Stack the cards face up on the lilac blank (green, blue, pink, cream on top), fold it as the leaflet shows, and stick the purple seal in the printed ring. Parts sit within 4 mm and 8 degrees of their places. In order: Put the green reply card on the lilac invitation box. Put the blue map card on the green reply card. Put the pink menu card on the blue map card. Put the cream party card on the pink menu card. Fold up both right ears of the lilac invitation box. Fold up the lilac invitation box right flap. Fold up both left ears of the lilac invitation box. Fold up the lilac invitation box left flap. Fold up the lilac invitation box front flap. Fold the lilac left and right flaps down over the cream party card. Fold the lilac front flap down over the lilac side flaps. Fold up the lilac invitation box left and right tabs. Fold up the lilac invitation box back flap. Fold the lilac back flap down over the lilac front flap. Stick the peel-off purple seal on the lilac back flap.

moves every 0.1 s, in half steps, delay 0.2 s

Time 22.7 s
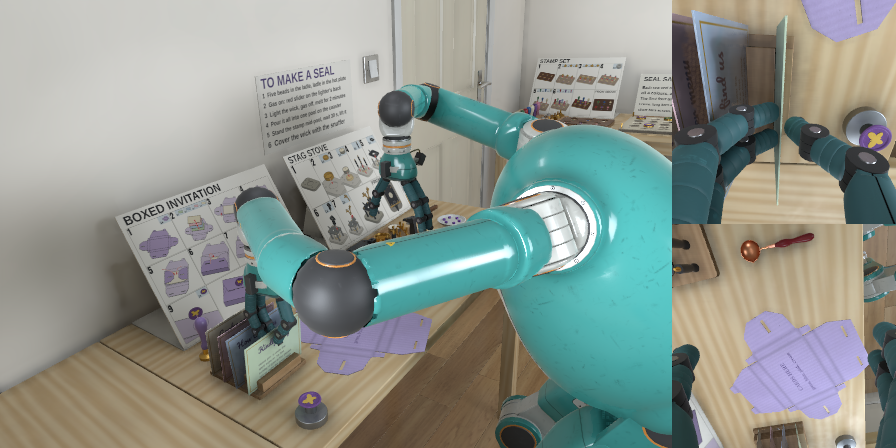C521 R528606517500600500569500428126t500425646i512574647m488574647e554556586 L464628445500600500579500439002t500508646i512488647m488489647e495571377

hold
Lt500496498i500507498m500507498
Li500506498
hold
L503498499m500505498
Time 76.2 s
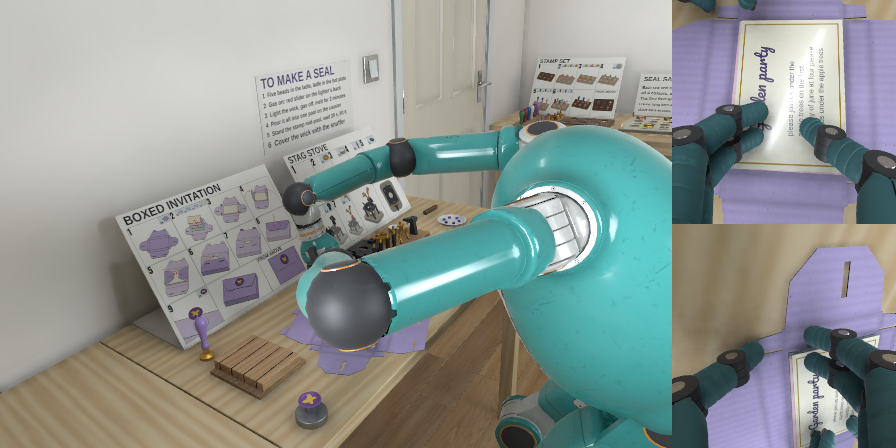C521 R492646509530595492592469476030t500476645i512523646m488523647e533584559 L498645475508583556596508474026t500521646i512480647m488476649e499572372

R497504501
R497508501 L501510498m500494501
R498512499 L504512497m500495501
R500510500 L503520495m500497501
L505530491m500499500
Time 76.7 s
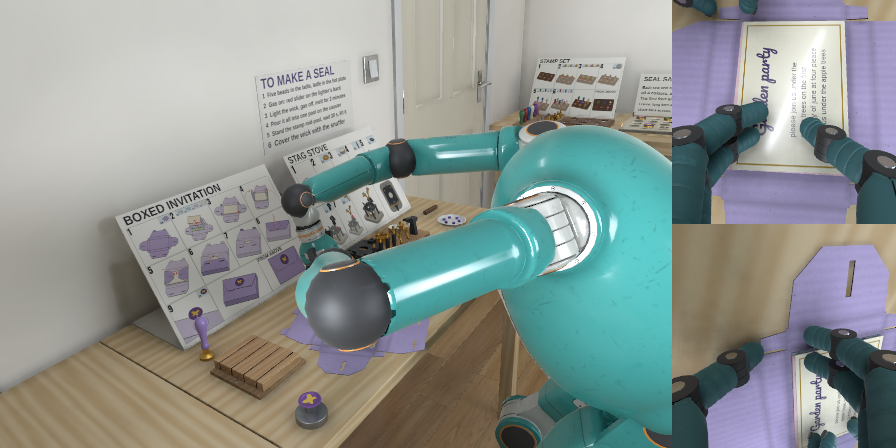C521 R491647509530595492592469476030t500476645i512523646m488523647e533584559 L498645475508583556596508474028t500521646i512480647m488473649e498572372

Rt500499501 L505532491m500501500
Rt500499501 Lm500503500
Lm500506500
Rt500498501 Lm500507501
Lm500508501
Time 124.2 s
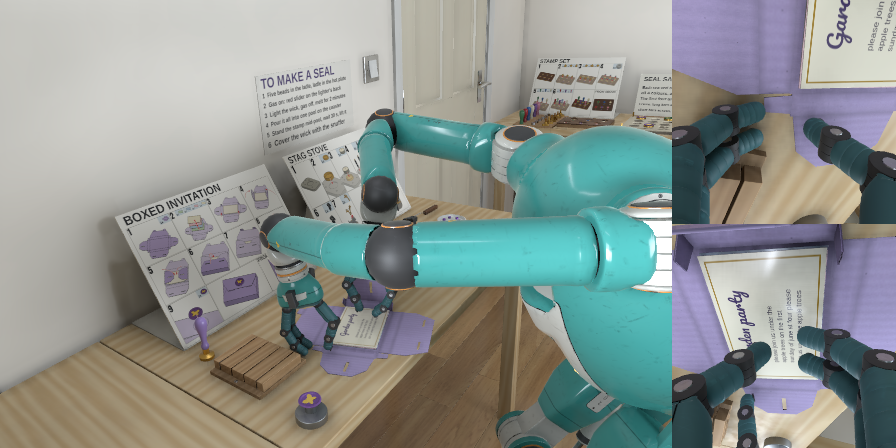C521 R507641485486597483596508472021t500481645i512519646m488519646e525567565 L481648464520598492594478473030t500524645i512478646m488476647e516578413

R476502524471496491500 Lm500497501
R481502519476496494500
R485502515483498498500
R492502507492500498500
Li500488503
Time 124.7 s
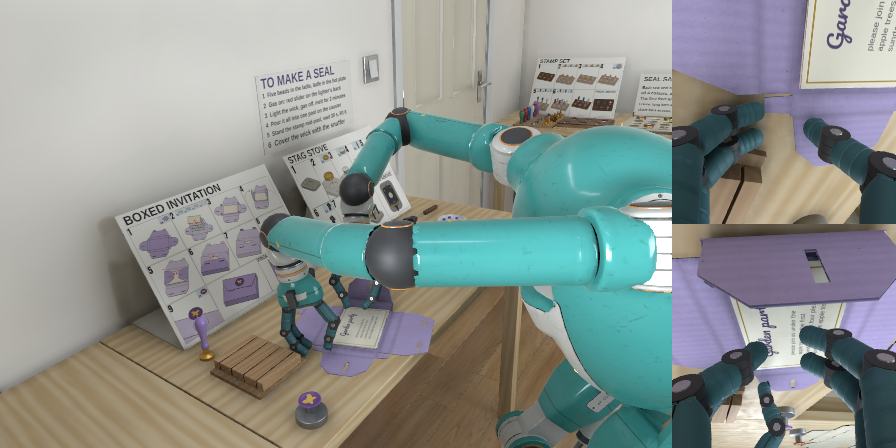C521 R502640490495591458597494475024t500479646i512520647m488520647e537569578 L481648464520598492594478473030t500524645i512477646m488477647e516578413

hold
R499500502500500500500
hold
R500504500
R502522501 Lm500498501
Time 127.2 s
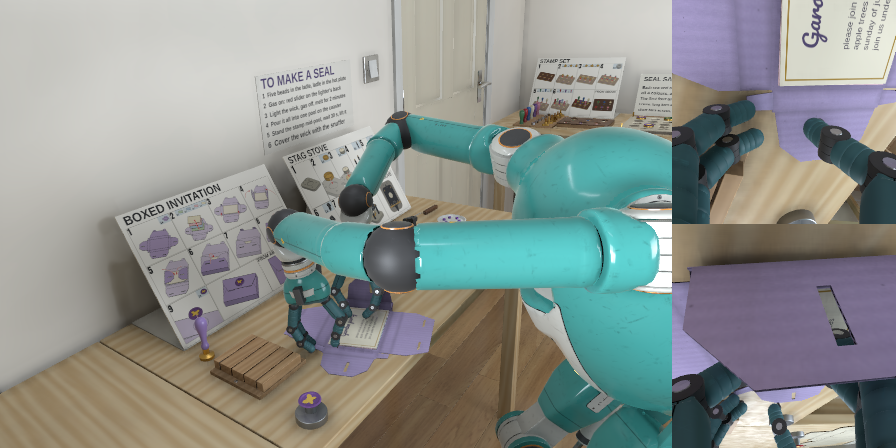C521 R502647490497590456597492477023t500479646i512518646m488520647e537571579 L484645463520598492594478473033t500524645i512471648m488477647e515577408

Li500515496
R502522501i500509504 Li500515496
Li500515496
Li500515496
hold
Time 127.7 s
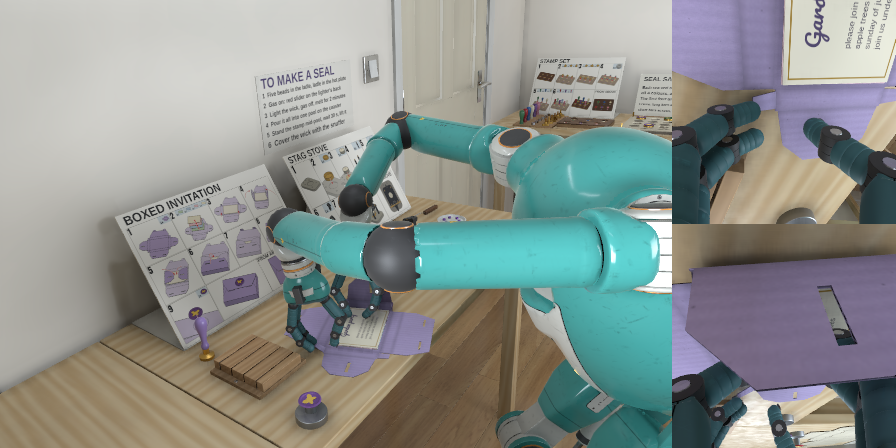C521 R502647490496590456597492477024t500479646i512519646m488520647e537571579 L484645463520598492594479473031t500524645i512475647m488477647e515576408

Ri500509504 Li500514497
hold
hold
Ri500509504
hold
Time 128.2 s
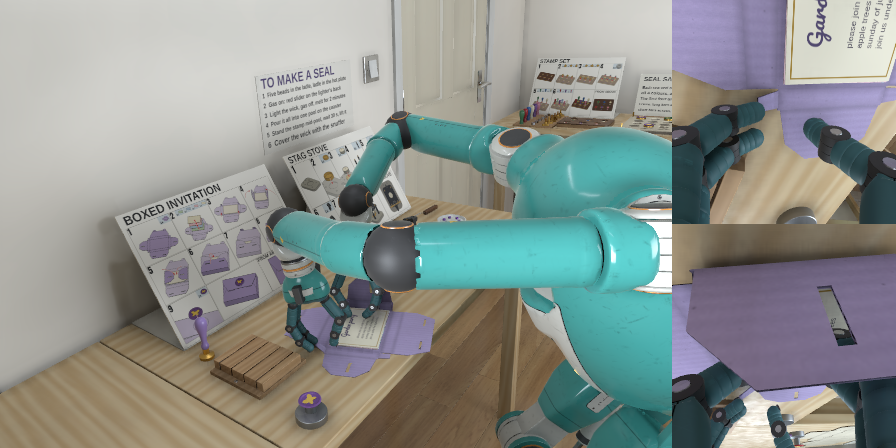C521 R502647490496589456597492477024t500479646i512520646m488520647e537571579 L484644463520598492594479473029t500524645i512478646m488477647e515576407

R503522504 L513502498499500497500
R502522505 L519498494499498497500
R502522505i500508504 L517494493i500507498
L516496495499500497500i500502500
L514496496i500497501
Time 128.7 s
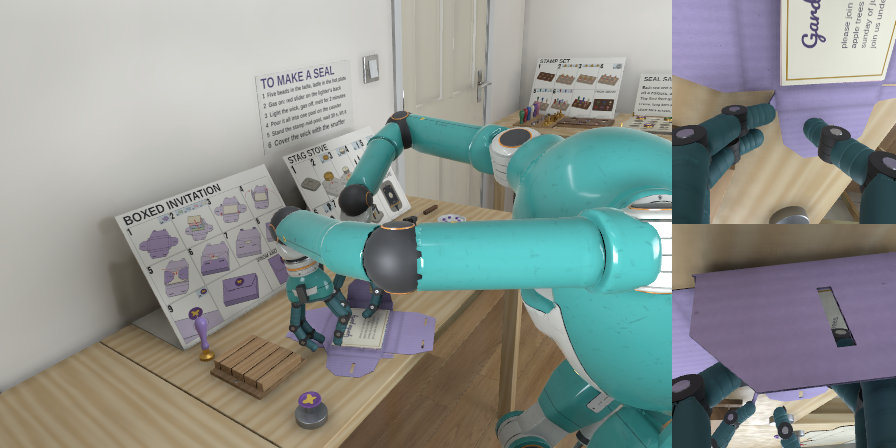C521 R502647490496589455597492477025t500479646i512521647m488520647e537571579 L486644462520598492594479474025t500524645i512487644m488477647e515576406

Ri500507503 L513496498i500491502
L508498497i500490502
L504498497i500492502
Ri500506503 L495492502
L481486506
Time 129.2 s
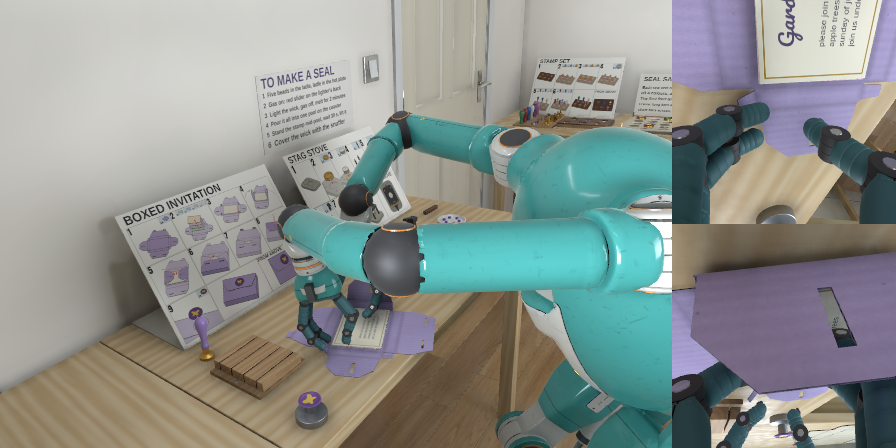C521 R502647490496589455597492476025t500479646i512522647m488520647e537571579 L490643461521597492594478474028t500524645i512480646m488477647e515575402

L468492510e502494530
Ri500505503 L459506513e504502540
L466522509
L479532505
Ri500505503 L492528503
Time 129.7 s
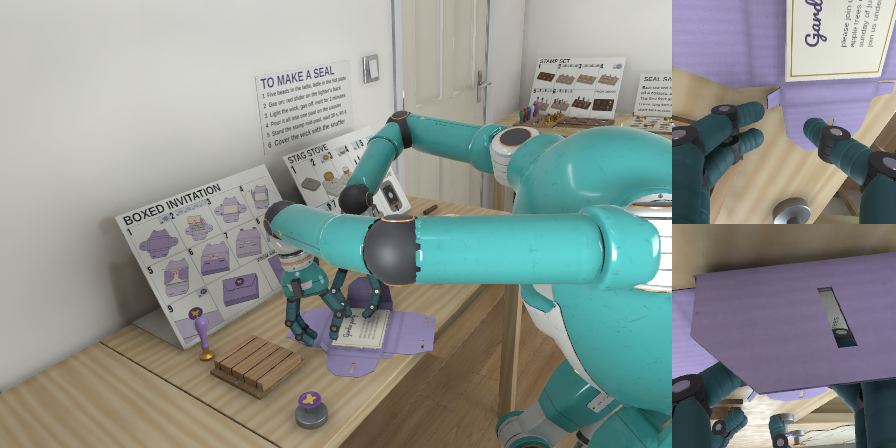C521 R502647490496589455597492476025t500479646i512521647m488520647e537571579 L483642463521597492594477474030t500524645i512477647m488477647e516574408

R503522504502500501500 L503520499
Ri500504503 L511508497
L516498495
L521494495
R502522505 L523498494
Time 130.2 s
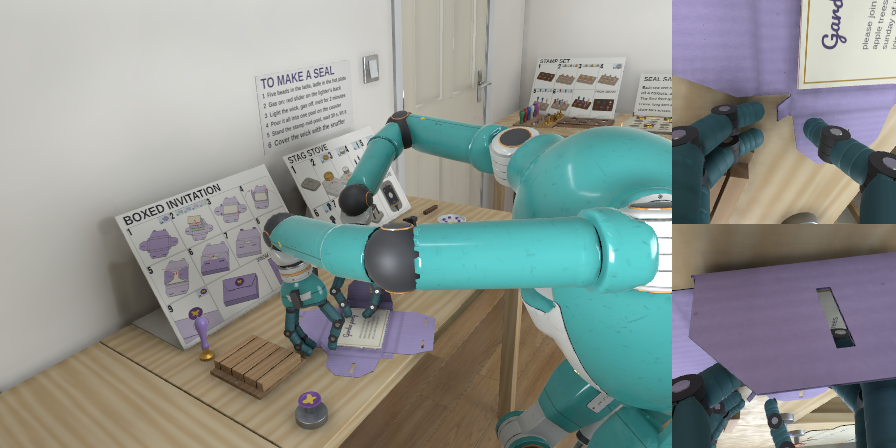C521 R502647490496589455597492476024t500479646i512521647m488520647e537571579 L483647463521597492594478474030t500524645i512477647m488477647e516578409

L523502494
L524504492
L524504492
L522506493
L513508498
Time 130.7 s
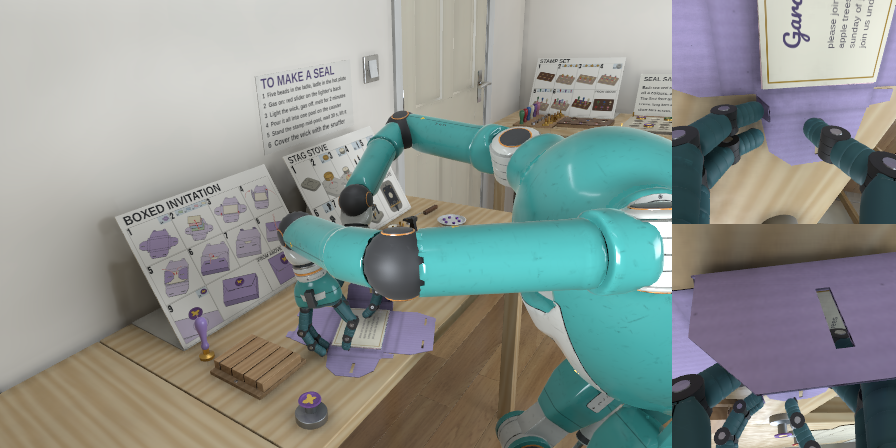C521 R503647490496589455597492476024t500479646i512521647m488520647e537571579 L491646461521598492594478474030t500524645i512476647m488477647e515576401

Ri500504502 L503504499
L500488500i500501500e500486500
L500474500
L502470501501500503500
Ri500503503 L510478498503500508500
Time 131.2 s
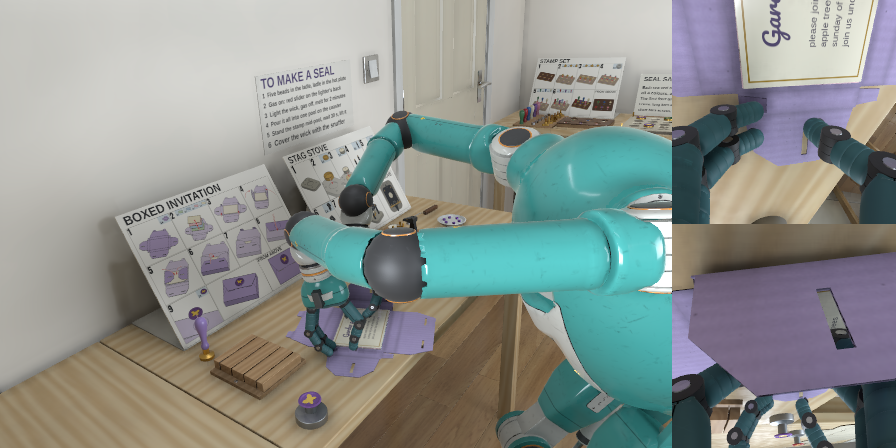C521 R502647490496589455597492476025t500479646i512521646m488520647e537571579 L493645460521597492594478474030t500524645i512477647m488477647e515575400

L522488496505500516500
L532496494508500524500
L539500496510500528500
Ri500503503 L543502496511500531500
L544502494511500531500e509478462
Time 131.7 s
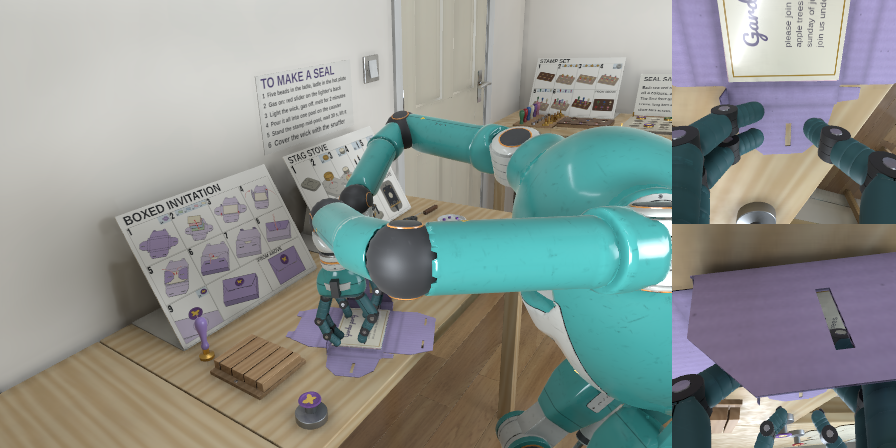C521 R503647490496589455597492476024t500479646i512521646m488520647e537571579 L498640459506600496596494474030t500524645i512477647m488477647e516570392

L544502494509502530500e508478468
L541502495508502527500e506486480
L537504495508500523500
Ri500503503 L527504496507500517500
L517510498505500512500
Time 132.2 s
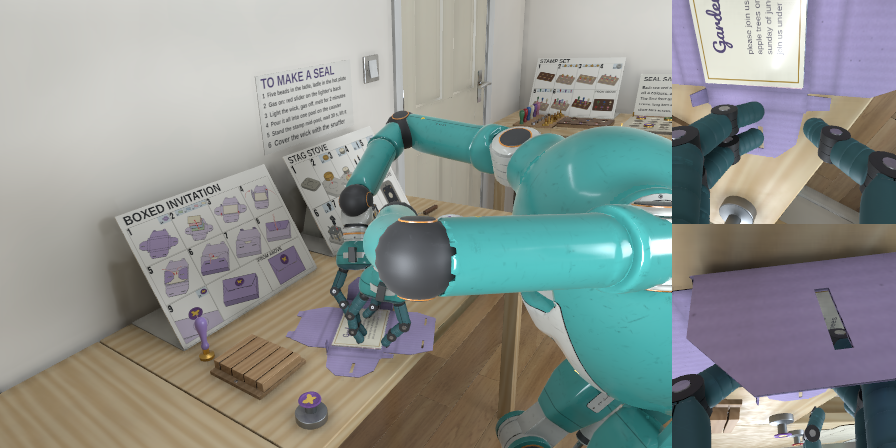C521 R503647490496589455597492476024t500479646i512520646m488520647e537571579 L510641458478597505594523474030t500524645i512477647m488477647e518565383

L507524499
L500534500
L497528501
L497518501
hold
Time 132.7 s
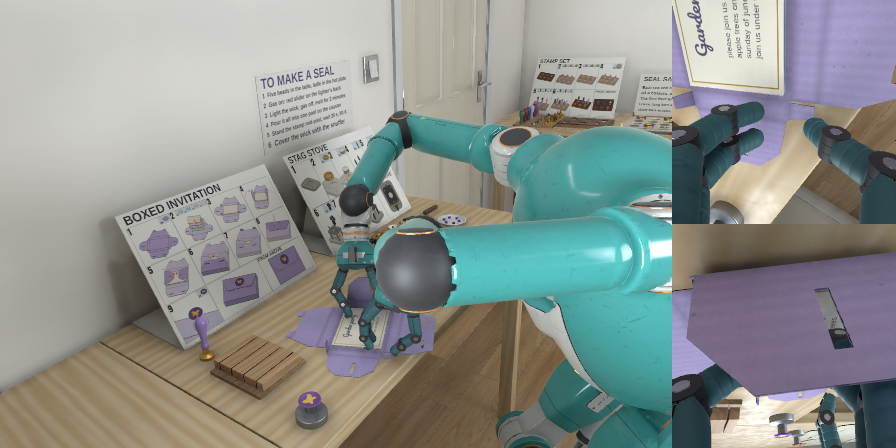C521 R503647490496589455597492476024t500479646i512520646m488520647e537571579 L513646457470595509592531475030t500524645i512477647m488477647e518568382

L499504502
Lt500501501
Lt500502501
hold
R500524504 L499502502500496500500
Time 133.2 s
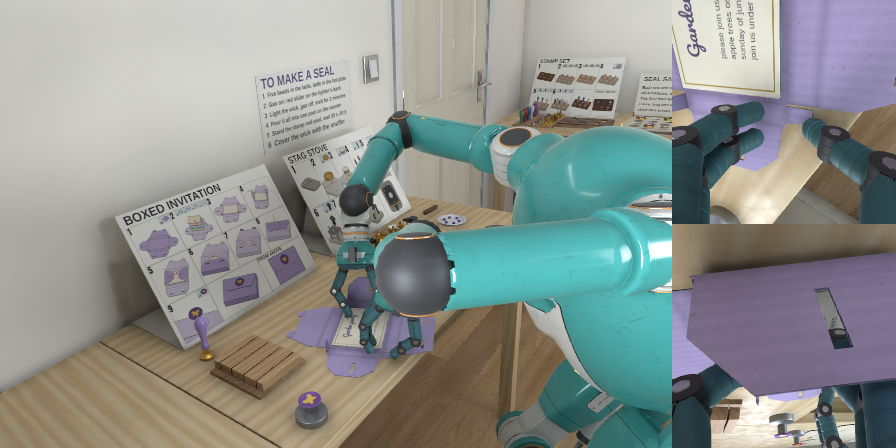C521 R503647490496589455597492476024t500479646i512520647m488520647e537571579 L513647457470595508592531475029t500522645i512477647m488477647e518569382

R500528504 L501502503500492500500t500503501
L497502505
L491502504t500503501
L487502502t500503501
L487504502
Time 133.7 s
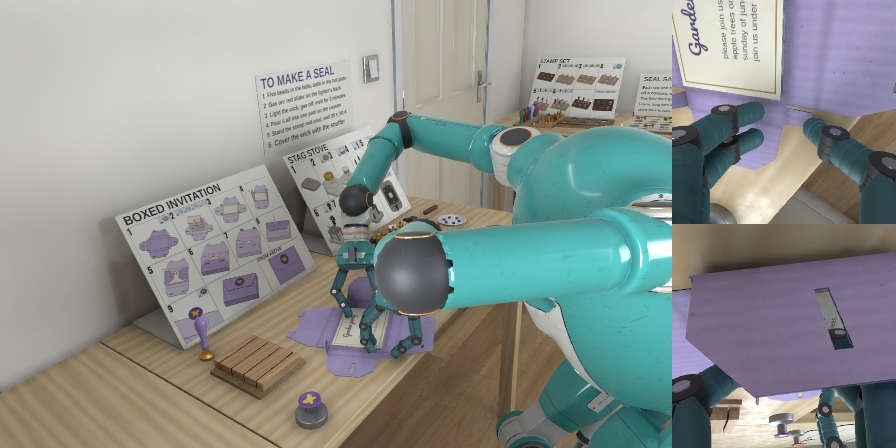C521 R503647490497589455597492476024t500479646i512520646m488520647e537571579 L513647458470595507593531478030t500524645i512477647m488477647e517570383

hold
L495502502
hold
L496500500
L496498500t500500501
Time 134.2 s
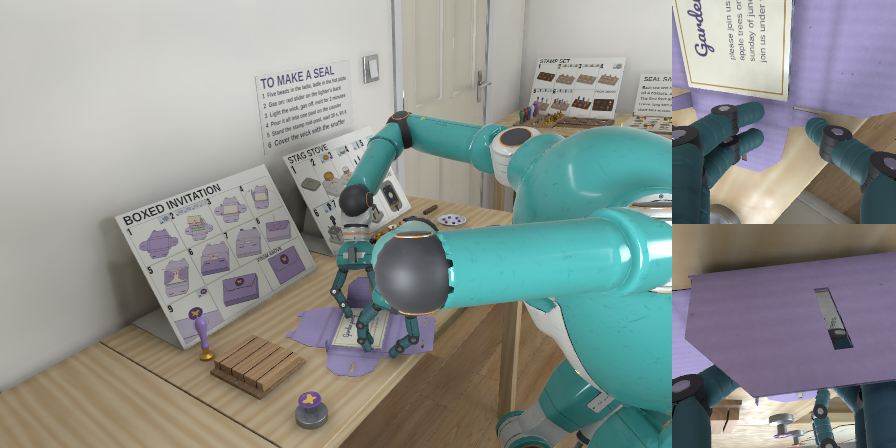C521 R503647490497589455597492476024t500479646i512520646m488520647e537571579 L512647458471595507593530478032t500526646i512477647m488477647e517570383

Ri500504504 L496494500t500499500
L495492502
L496492503e500486500
Lt500498499
L497500501t500497499
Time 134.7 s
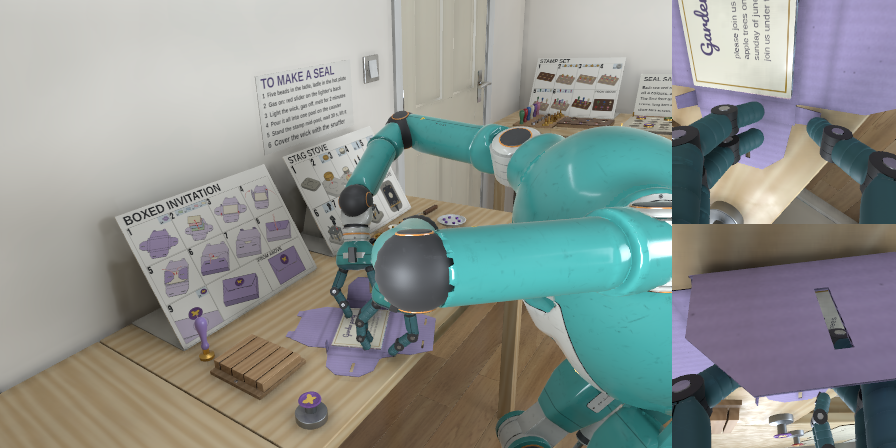C521 R503647490497589455597492476024t500479646i512520646m488520647e537571579 L511645458470595507593531478033t500526646i512477647m488477647e518569383

Lt500497499
hold
Lt500497499
Lt500497499
hold
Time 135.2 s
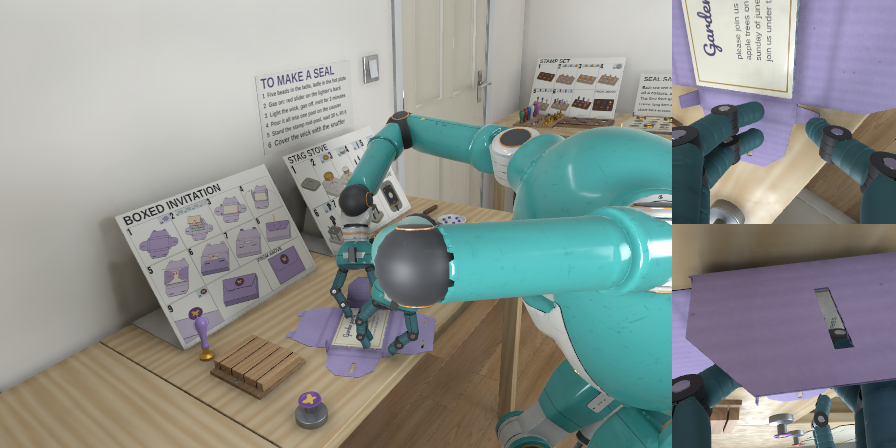C521 R503647490497589455597492476024t500479646i512520646m488520647e537571579 L512645458470595507593531478031t500525646i512477647m488477647e518567383

Lt500497499
hold
L493498501t500496499
L490494502
Ri500505504 L485492503
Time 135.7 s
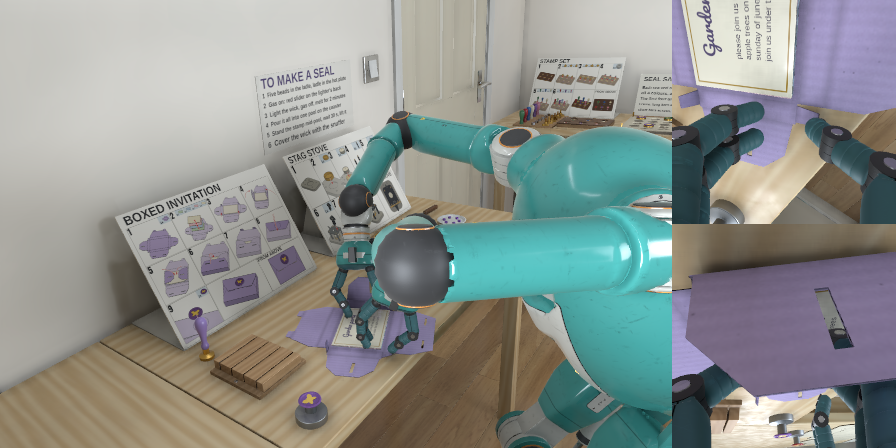C521 R503647490497589455597492476024t500479646i512520646m488520647e537571579 L512645458470595507593531478031t500525645i512477647m488477647e518567383

L480494503
L478496504
L477500506
L479504505t500497500
L487504502t500500501
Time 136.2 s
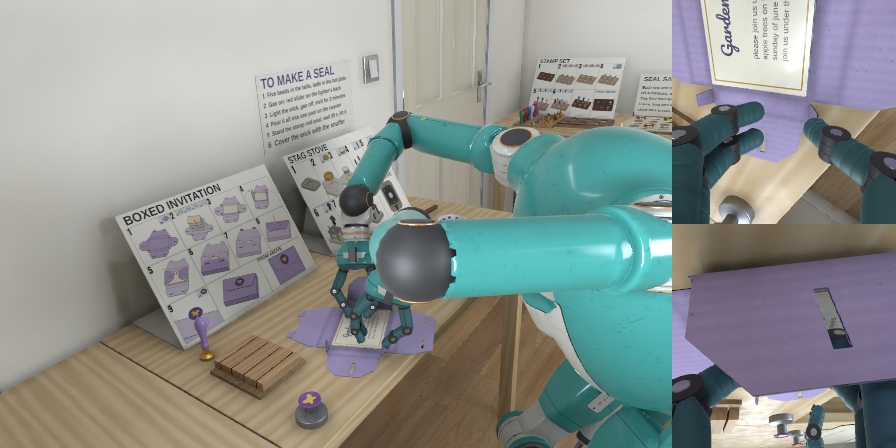C521 R503647490497589455597492476024t500479646i512520646m488520647e537571579 L508642459470595507593530478028t500522644i512477647m488477647e518566383

L500496500
L511488497t500503501
L523492494t500503501
L536502492
L533518493t500502500
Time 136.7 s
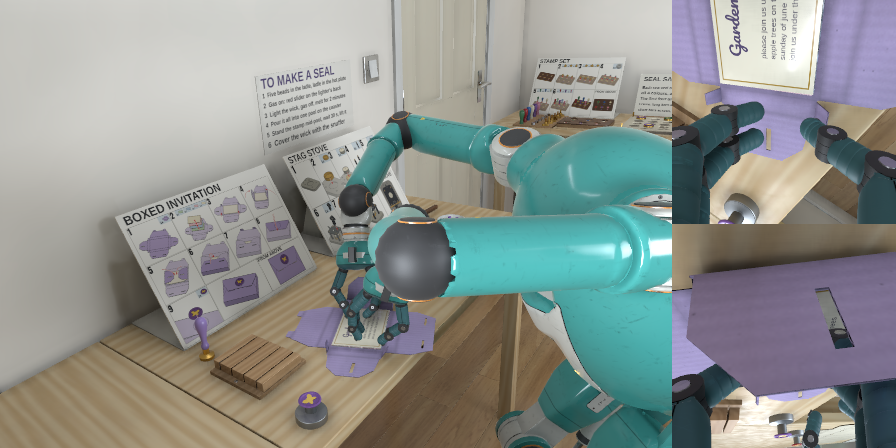C521 R503647490497589455597492476024t500479646i512520646m488520647e537571579 L508640459470595507592531478028t500522645i512477647m488477647e518565383

L521530495
L508532497
L496524500e499508506
L486510504
L481498506
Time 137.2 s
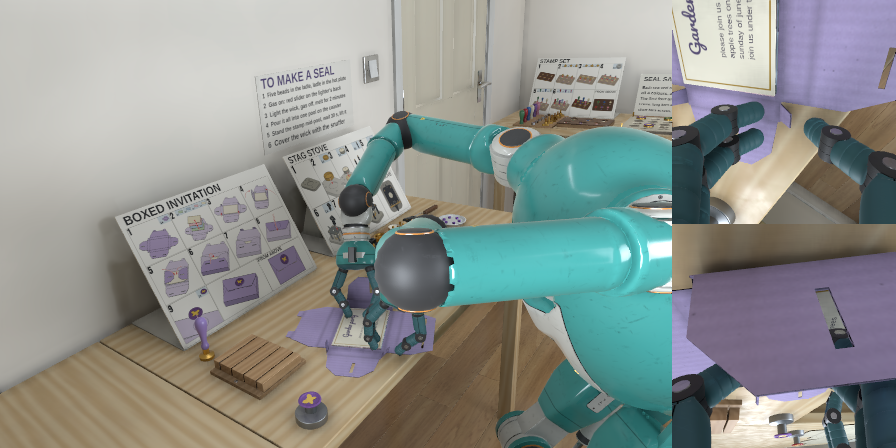C521 R503647490497589455597492476024t500479646i512520647m488520647e537571579 L515646457470595507592531478030t500524645i512477647m488477647e518569383

L477494506
L473496504
L472500506
L471504507
L473506508
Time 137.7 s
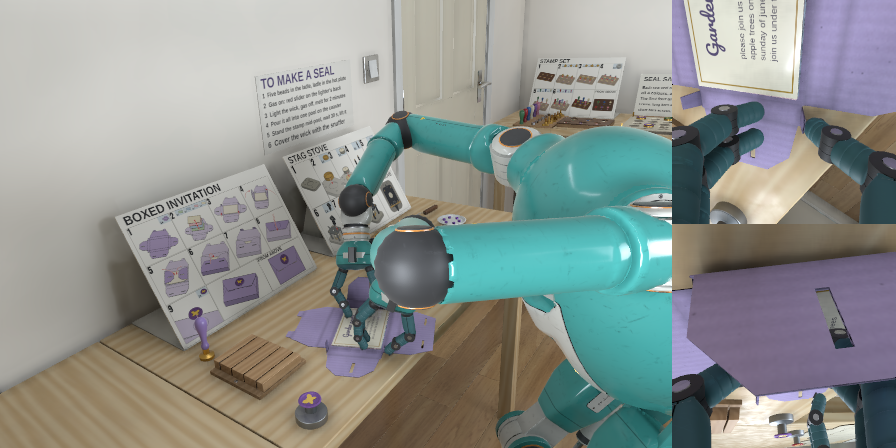C521 R503647490497589455597492476024t500479646i512520647m488520647e537571579 L509645459470595507593531478030t500524645i512477647m488477647e518568383

L474508507
L480508503
Ri500505503 L490506502
L493494501
L495478502
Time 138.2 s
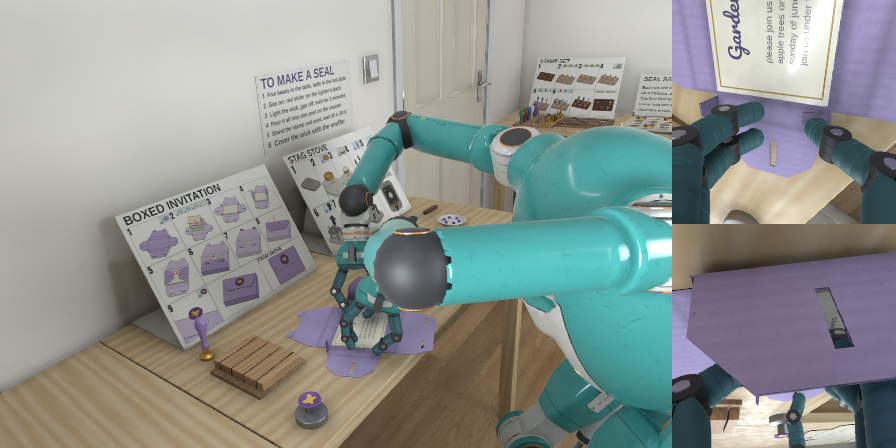C521 R503647490497589455597492476024t500479646i512520647m488520647e537571579 L504646460471595507593530478031t500525645i512477647m488477647e517569384

L496466500499502502500
Ri500505504 L497464496500508500500
L497476494500518500500e507480483
L495492493500526500500e508484477
L493500492500532500500
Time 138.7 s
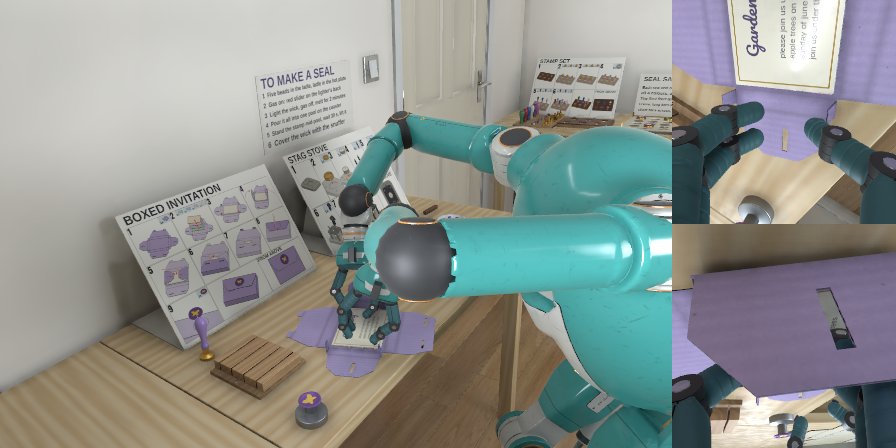C521 R503647490497589455597492476024t500479646i512521646m488520647e537571579 L504639460470595509591531474030t500524645i512477647m488477647e518565383

L492500489500534500500
L493504487498536499500
L492502489501536498500
Ri500505504 L492502489501536498500
L492502489500536500500
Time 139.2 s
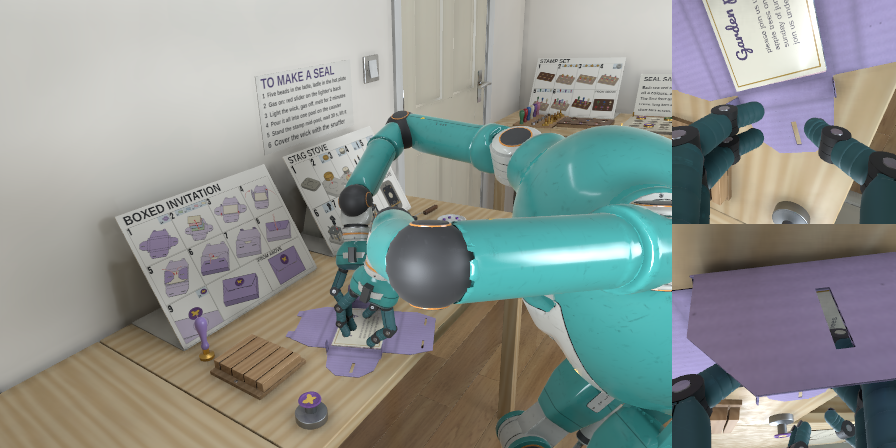C521 R503647490497589455597492476024t500479646i512520646m488520647e537571579 L502638457475595518577531444030t500524645i512477647m488477647e521564374

L492502489500536500500
L491502491500534500500
L490500488498534499500
L492500489498536499500
L492502489500536500500e507496486
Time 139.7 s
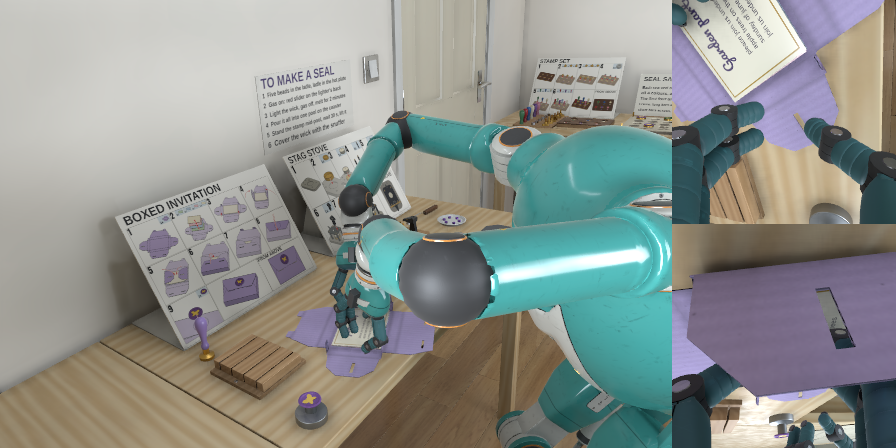C521 R503647490497589455597492476024t500479646i512520646m488520647e537571579 L501639454481595525557531424030t500524645i512477647m488477647e523564368

L491502491500536500500
L491500491500536500500
L492502489501536498500
L492502489501536498500
L491502491500536500500
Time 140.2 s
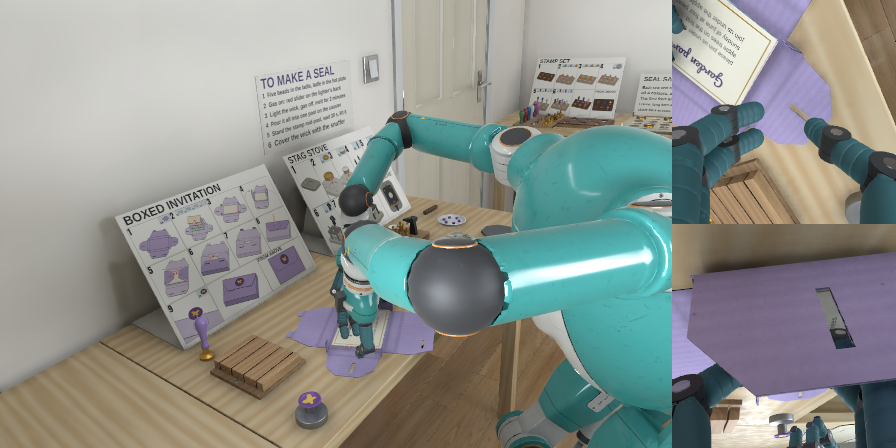C521 R503647490497589455597492476024t500479646i512520646m488520647e537571579 L500638451491595530528531409030t500524645i512477647m488477647e525564365

L491502491498536499500
L490502488498536499500
L491502491500536500500
L493502492500534500500
L494512494500526500500
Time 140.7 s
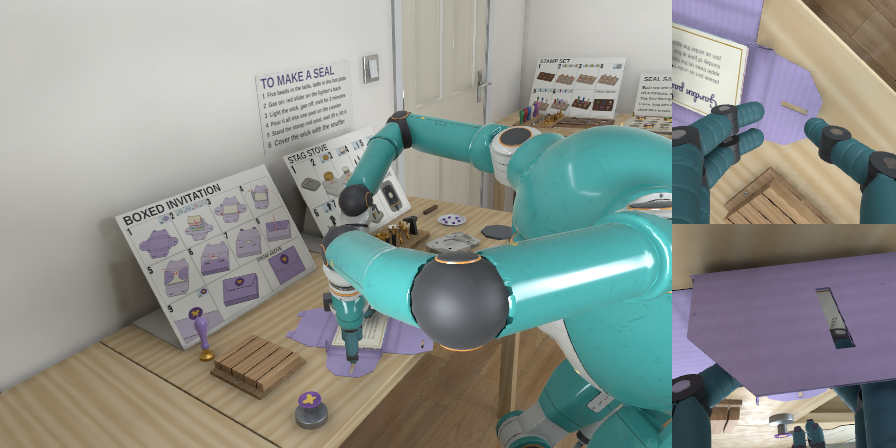C521 R503647490497589455597492476024t500479646i512520646m488520647e537571579 L498638448502595531496531405030t500524645i512477647m488477647e525567363

L494524494500518500500
L497534496500510500500e496512503
L496538498
L497532501
Ri500505504 L496520503
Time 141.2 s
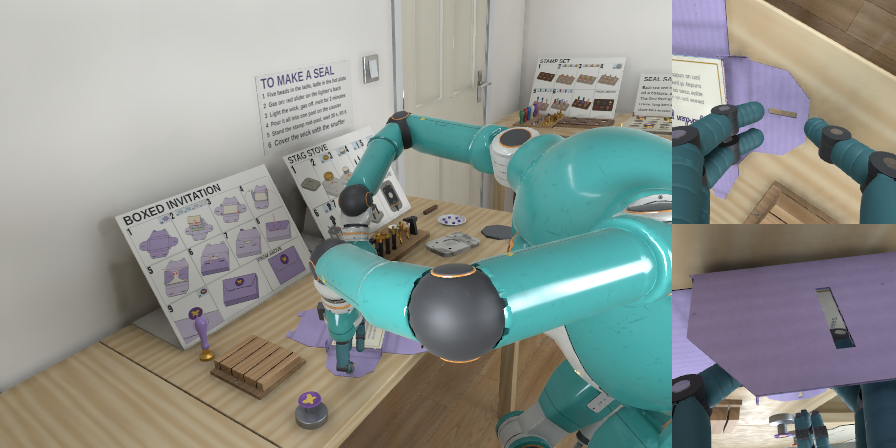C521 R503647490497589455597492476024t500479646i512520646m488520647e537571579 L498644447507595530478531408030t500524645i512477647m488477647e525571363

L497514501
hold
Lt500501501
Lt500502501
hold
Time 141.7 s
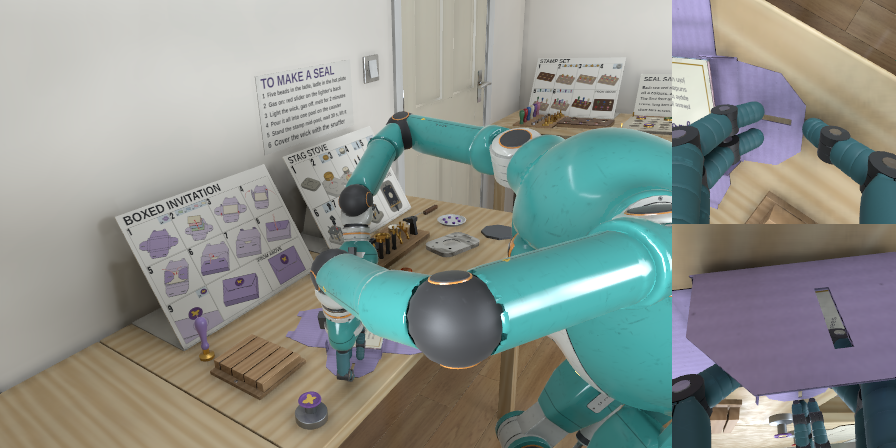C521 R503647490497589455597492476024t500479646i512520647m488520647e537572579 L497647447507595530478531407029t500523645i512477647m488477647e524573364

L497506505
L493504512500502500500t500503502
L493502517
L498504517t500503501
L500506513501500498500
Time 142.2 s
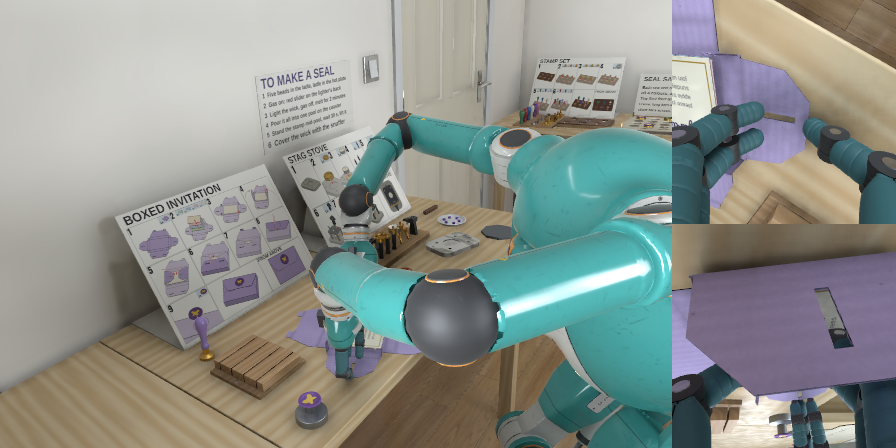C521 R503647490497589455597492476024t500479646i512520647m488520647e537572580 L497647448507595530477531407030t500523645i512477647m488477647e524573365

L500506509
L501506507
Ri500506504
L500504504
Lt500499500
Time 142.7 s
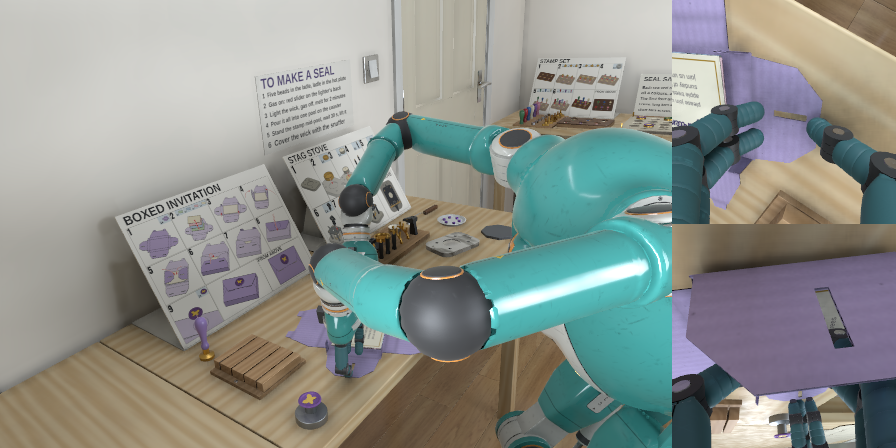C521 R503647490497589455597492476024t500479646i512520647m488520647e537572579 L497646450507595530478530407032t500526646i512477647m488477647e523573367

L500500504t500498500
L499496502
L498488504t500496500
R502528505 L500480504
L500476509t500495499
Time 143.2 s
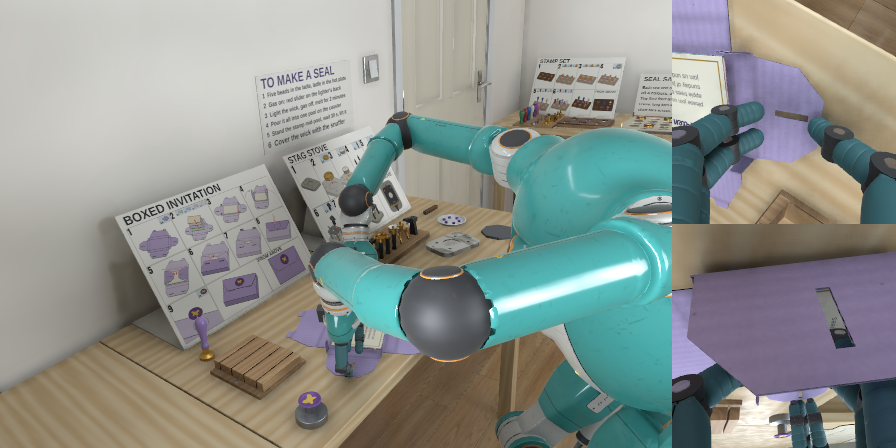C521 R503647490497589455597492476024t500479646i512520647m488520647e537572580 L497646450507595530478531408033t500527646i512477647m488477647e523573367

L501472512
L502472517t500494498e498482508
Ri500506503 L502472522t500493498e496478516
L505478525t500492498e495482518
L505482525t500495499i500502500m500502500e494492515
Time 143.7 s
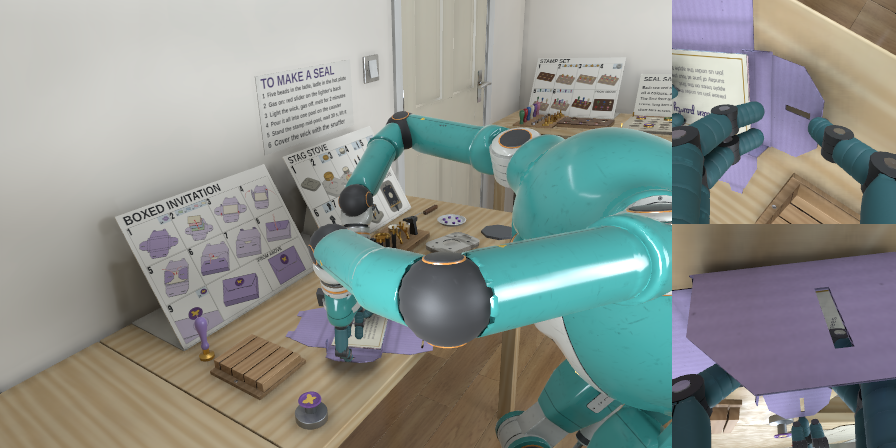C521 R503647490497589455597492476024t500479646i512520647m488520647e537572580 L497638452507595530478531407033t500527646i512477647m488477647e523569367

L499492502t500499500i500505500m500510500
L492500473t500501500m500505500
Ri500506504 L486516454i500505500m500505500
L485536451i500505500m500504500
L488548462i500505500
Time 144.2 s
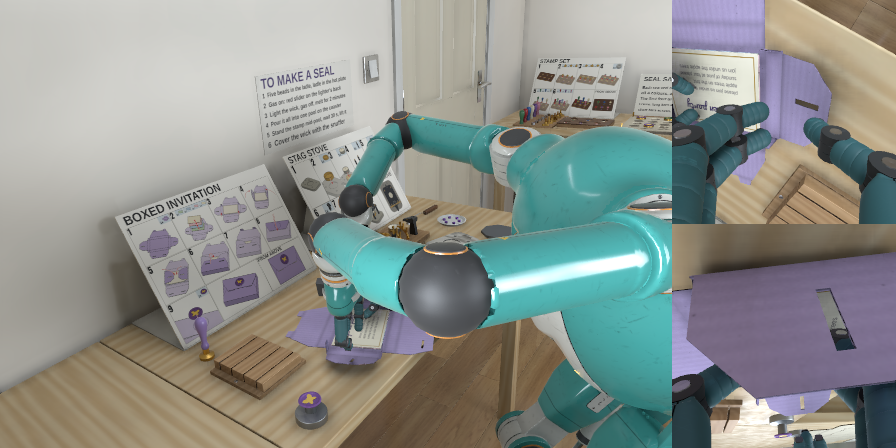C521 R503647490497589455597492476024t500479646i512521646m488520647e537571579 L497635451507595530478531408025t500524645i512481647m488483647e523567367

Ri500506505 L492548480t500496499i500501499m500502499
L498536499t500499500i500501500m500501500
L501520514t500491500i500501500e493502512
L502506522t500498500i500502500m500502500
Ri500506504 L503496524i500501500m500501500
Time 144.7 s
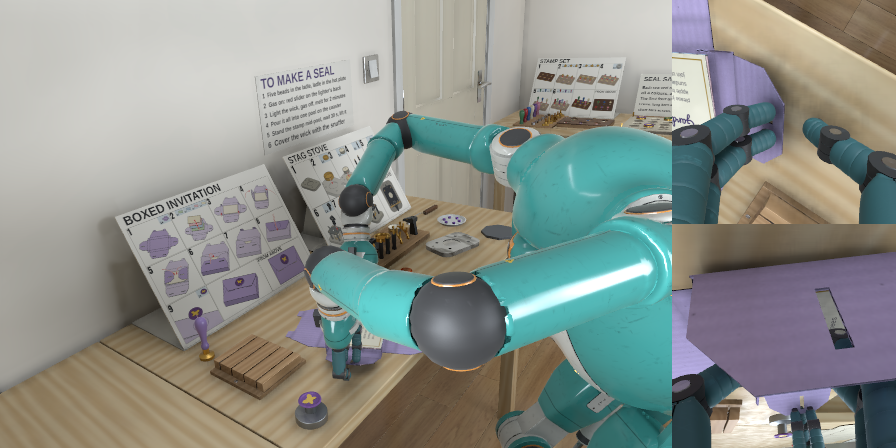C521 R503647490497589455597492476024t500479646i512520646m488520647e537571579 L496645445508595530478531408020t500523645i512485646m488486646e525573363

L504488527497500501500t500495500
L505478530493500501500t500496500
L506474535492500503500t500495500
L506478535492500503500t500498499i500503499m500502499
L504486527490500502500t500494497i500506498m500507498
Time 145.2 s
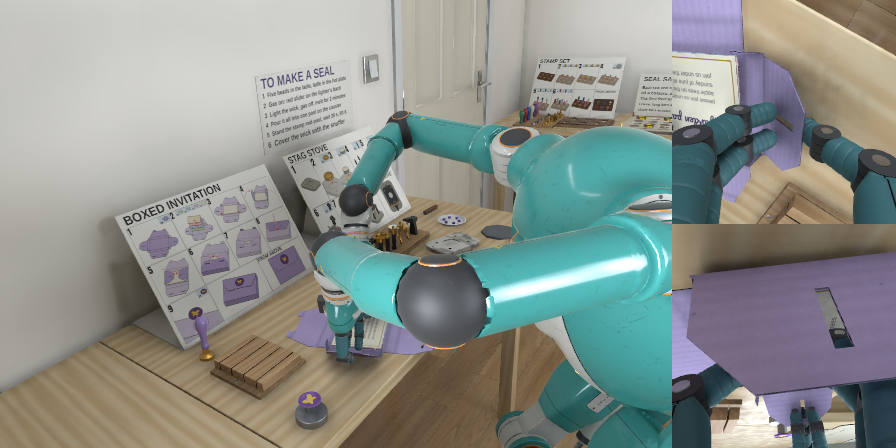C521 R503647490497589455597492476024t500479646i512520647m488520647e537571579 L498642452507596527477528407013t500517645i512487646m488487647e522570368

L501494516490500502500t500492496i500507497m500508497
L500500509t500494497i500505498m500506498
Lt500503502i500495502m500494502
Lt500505504i500494503
Lt500506503i500500502m500496502
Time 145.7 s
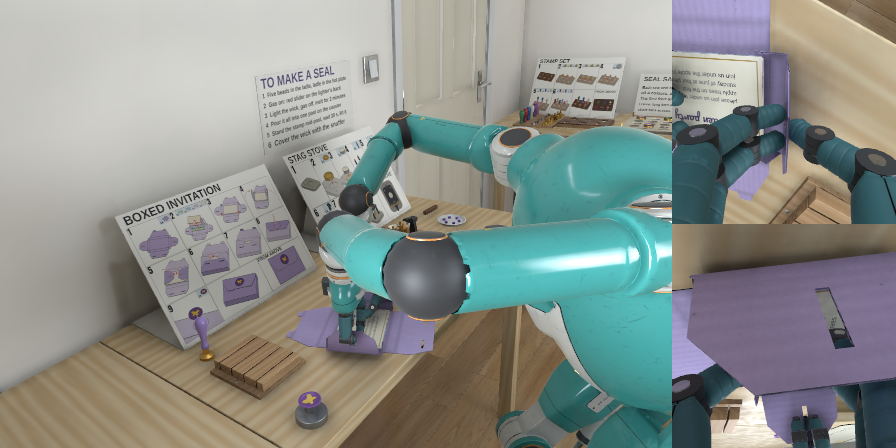C521 R503647490497589455597492476024t500479646i512520647m488520647e537571579 L499639457505598520477521405000t500510642i512493644m488494644e520567376

Lm500499501
Li500505500
Li500505500
Lt500497499i500501500m500502499
Lt500492497i500503498m500505498
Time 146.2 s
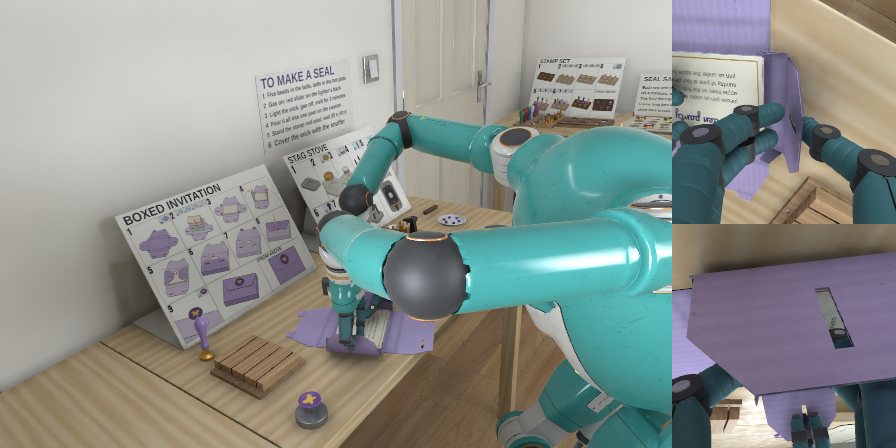C521 R503647490497589455597492476024t500479646i512520647m488520647e537571579 L499639457505598521477521405010t500517646i512492647m488488647e520567376

Lt500488496i500505497m500509497
Ri500507503 Lt500488495i500507496m500509496
hold
Lt500492497i500508497m500505498
hold
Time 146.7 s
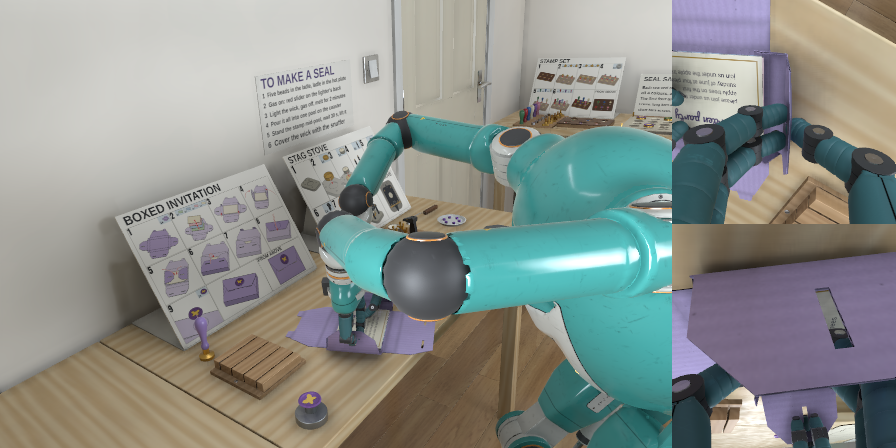C521 R503647490497589455597492476024t500479646i512520646m488520647e537571579 L499639457505598521477521405000t500510644i512495645m488495644e520567376

Ri500506504
Lt500491496
Lm500505498
hold
Ri500506504
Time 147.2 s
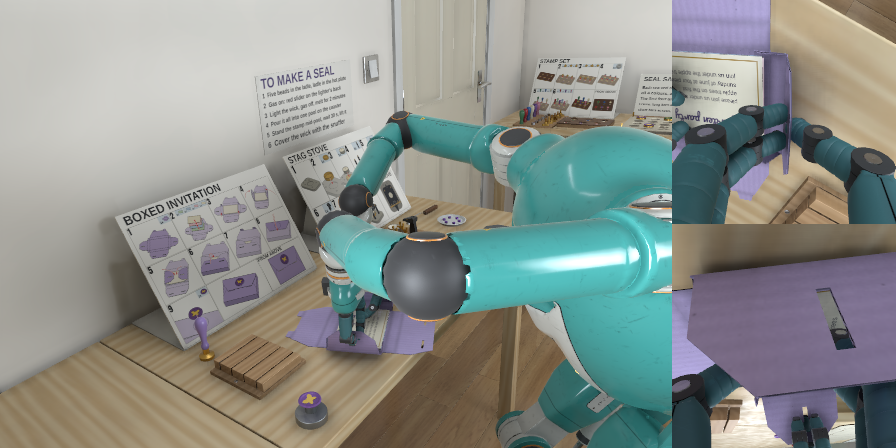C521 R503647490497589455597492476024t500479646i512521646m488520647e537571579 L499639457505598521477521405000t500510644i512496645m488495644e520567376

hold
L496500503
hold
L495502502
hold
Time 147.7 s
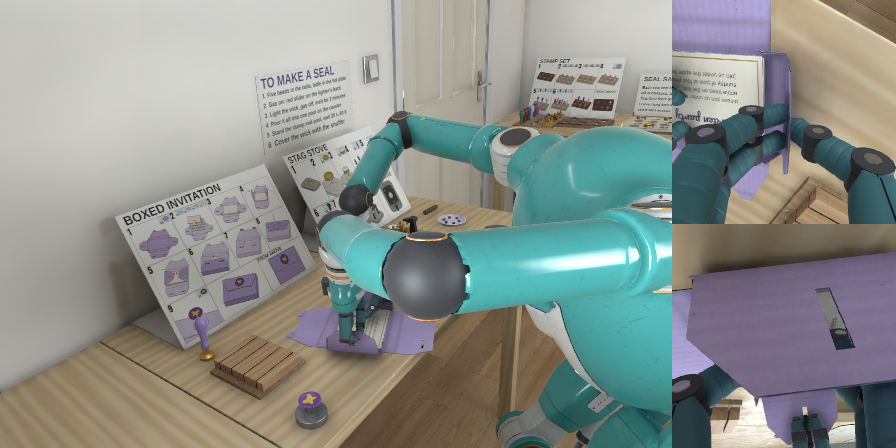C521 R503647490497589455597492476024t500479646i512520646m488520647e537571579 L499639457505598521477521405000t500510644i512496645m488496645e520567376

hold
Ri500506505 L498504512490500502500
L500506525482500504500t500489495i500511495m500507497
L502510530479500505500t500488495
L500514525481500506500
